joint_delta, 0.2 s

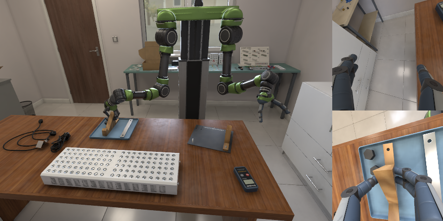R joints 50 4 100 -47 -78 -136, 270 -634 78, -28 -16 -95, 16 97 -21, 24, tips 0 -21 144, 12 20 146, -12 21 146. L joints 34 -3 125 37 -106 49, 491 400 183, 64 28 -72, -3 -92 -38, 126, tips 0 75 145, 12 -74 147, -12 -74 147. Torso joints 606. Base. Camera 1424 -205 704, -89 -2 -45, -1 100 -3

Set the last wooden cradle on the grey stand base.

R500500500500500500485t500528487i500475490m500475490 B500500500
